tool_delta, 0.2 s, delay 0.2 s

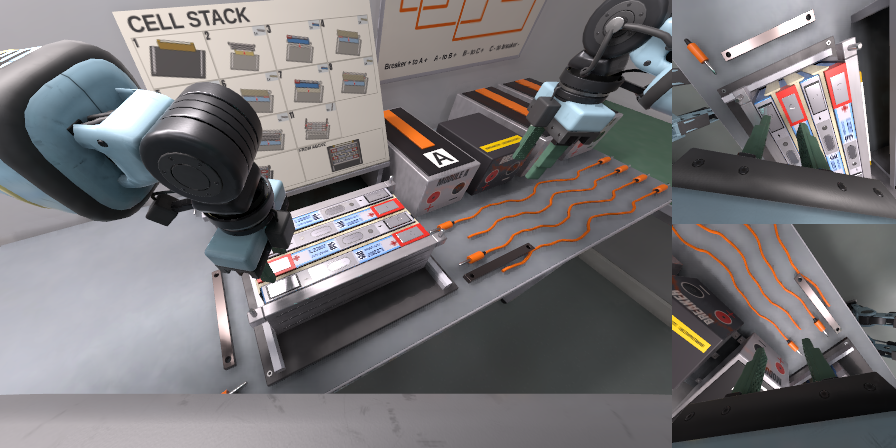R 363 273 381, 0 100 1, -7 1 -100, 50. L -95 314 190, 3 100 9, 19 -9 98, 38. Base. Head 0 50. Camera 460, 0 77 64, 100 0 0

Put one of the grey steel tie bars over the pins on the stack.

R500500500 L582482522507496557500 B500500500
